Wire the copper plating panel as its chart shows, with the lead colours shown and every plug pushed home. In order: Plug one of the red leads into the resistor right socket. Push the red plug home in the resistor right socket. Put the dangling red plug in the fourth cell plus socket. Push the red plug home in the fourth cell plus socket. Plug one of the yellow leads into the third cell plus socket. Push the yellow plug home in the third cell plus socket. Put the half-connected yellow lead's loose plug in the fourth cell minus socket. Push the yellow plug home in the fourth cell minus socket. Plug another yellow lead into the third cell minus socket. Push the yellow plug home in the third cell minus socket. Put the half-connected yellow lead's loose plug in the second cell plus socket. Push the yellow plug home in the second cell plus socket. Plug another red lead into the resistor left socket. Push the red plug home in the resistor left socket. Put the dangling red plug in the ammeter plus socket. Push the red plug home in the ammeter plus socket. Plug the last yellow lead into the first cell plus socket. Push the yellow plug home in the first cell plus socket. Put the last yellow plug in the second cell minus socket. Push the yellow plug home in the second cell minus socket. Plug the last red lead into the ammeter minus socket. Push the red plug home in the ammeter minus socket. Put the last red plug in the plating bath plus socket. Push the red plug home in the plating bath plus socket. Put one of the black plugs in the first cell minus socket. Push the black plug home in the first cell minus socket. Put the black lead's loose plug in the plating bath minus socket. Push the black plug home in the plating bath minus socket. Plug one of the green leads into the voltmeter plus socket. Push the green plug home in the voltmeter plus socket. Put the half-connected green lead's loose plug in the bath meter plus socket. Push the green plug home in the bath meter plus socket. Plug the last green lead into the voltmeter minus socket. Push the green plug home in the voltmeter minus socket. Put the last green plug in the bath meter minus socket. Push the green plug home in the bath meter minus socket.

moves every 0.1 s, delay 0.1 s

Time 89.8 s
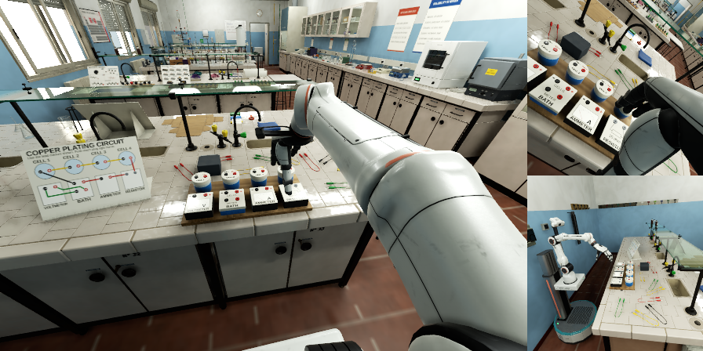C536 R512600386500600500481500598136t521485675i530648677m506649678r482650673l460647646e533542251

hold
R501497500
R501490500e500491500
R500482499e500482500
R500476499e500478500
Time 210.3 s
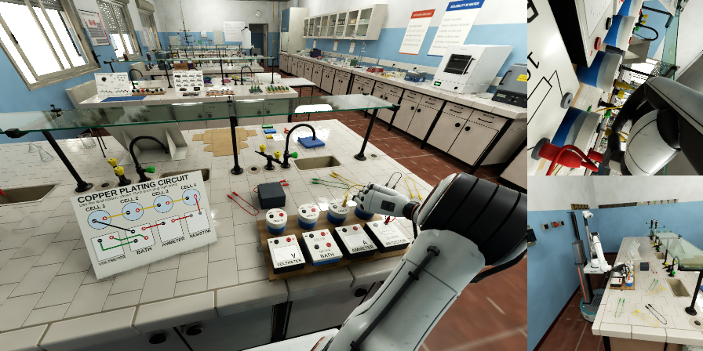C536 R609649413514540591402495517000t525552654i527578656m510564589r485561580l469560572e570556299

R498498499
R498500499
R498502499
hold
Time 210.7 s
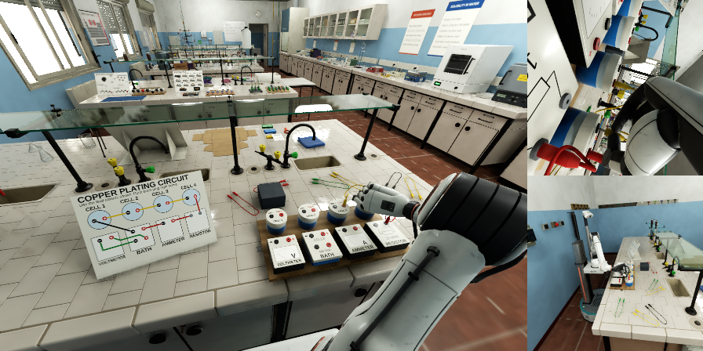C536 R608650413514540591402495517000t525552654i527578656m510564589r485561580l469560572e570556299

R499502500
hold
R499500500
R499499500
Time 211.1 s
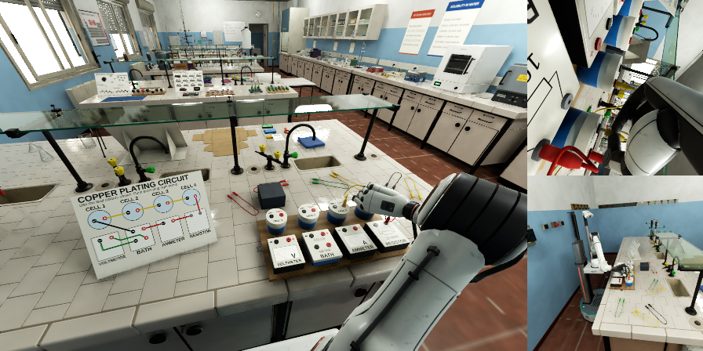C536 R609650413514540591402495517000t525552654i527578656m510564589r485561580l469560572e570557299

R499500500
R499501500
hold
R499502500
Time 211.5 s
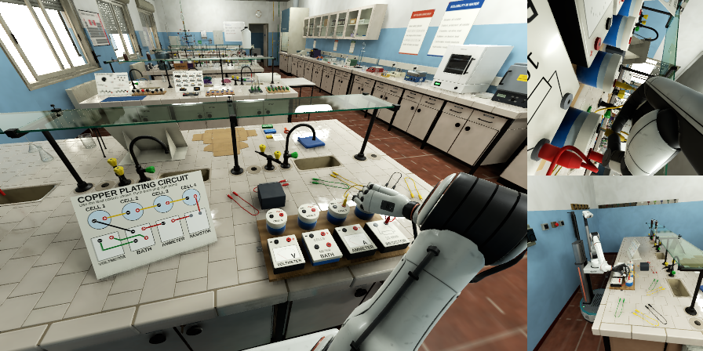C536 R609650413514540591402495517000t525552654i527578656m510564589r485561580l469560572e570557300

hold
R500501500
R499500500
hold
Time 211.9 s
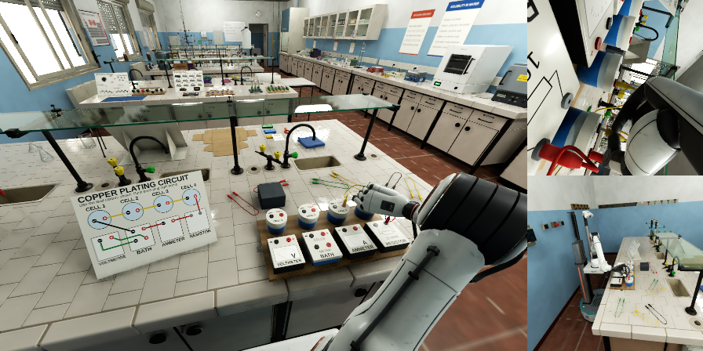C536 R609650413514540591402495517000t525552654i527578656m510564589r485561580l469560572e570557300

R499501500
hold
R499502500
hold
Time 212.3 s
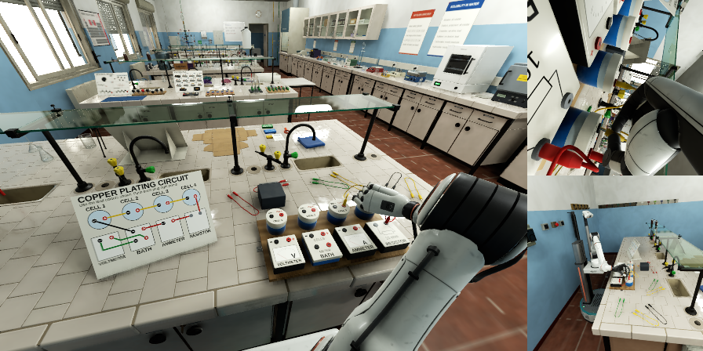C536 R609650414514540591402495517000t525552654i527578656m510564589r485561580l469560572e570557300

R499502499
R499501499499500500500
hold
hold
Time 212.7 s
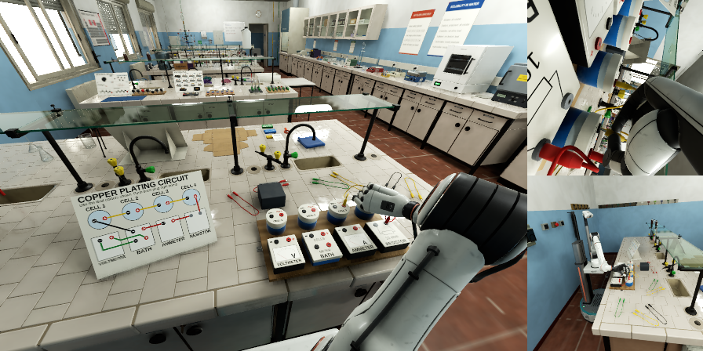C536 R609650413514540590402496517000t525552654i527578656m510564589r485561580l469560572e570557300

R500502500
R501501500
R501500499
R501500498
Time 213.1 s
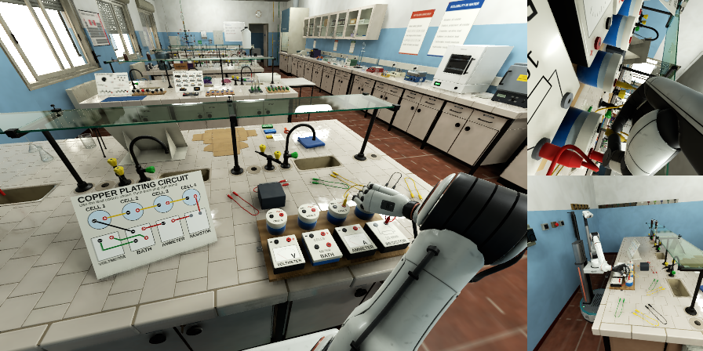C536 R609650414514541590402495517000t525552654i527578656m510564589r485561580l469560572e570557300

R500499498
R500498498
hold
hold
